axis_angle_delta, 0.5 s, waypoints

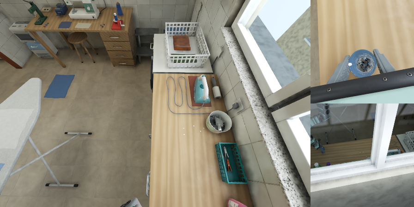R 126 -199 70, 42 28 -86, 56 -83 0, 56. Base. Camera 274 34 890, 39 24 -89, 53 -85 0

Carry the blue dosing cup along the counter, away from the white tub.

position: -8.8 -4.5 -0.9; rotation: -0.03 0.03 -1.00 13.9; gripper: 5.1
base: 0.0 0.0 0.0
